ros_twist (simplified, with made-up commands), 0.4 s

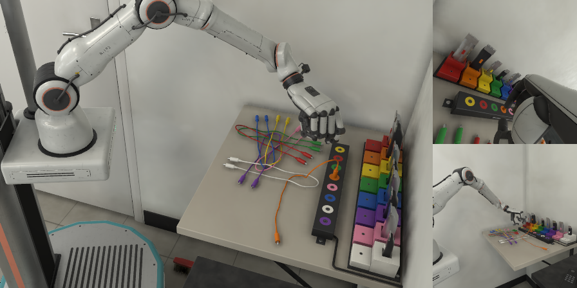R 823 -50 87, 9 -30 -95, 60 -74 29, 13, tips 24 42 154, 24 91 157, 9 61 105, -14 57 93, -30 55 84. Base. Camera 391 -1119 919, 8 79 -61, 100 -9 2

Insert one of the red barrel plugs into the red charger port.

twist: {linear: {x: -0.030, y: 0.055, z: -0.005}, angular: {x: 0.54, y: -0.56, z: -0.73}}
gripper: {position: 0.013}
thumb: {thumb_x: 0.000, thumb_y: 0.000, thumb_z: 0.000}
index: {index_x: 0.000, index_y: 0.000, index_z: 0.000}
middle: {middle_x: 0.000, middle_y: 0.000, middle_z: 0.000}
ring: {ring_x: 0.000, ring_y: 0.000, ring_z: 0.000}
little: {little_x: 0.000, little_y: 0.000, little_z: 0.000}
cmd_vel: {linear: {x: 0.000, y: 0.000}, angular: {z: 0.000}}
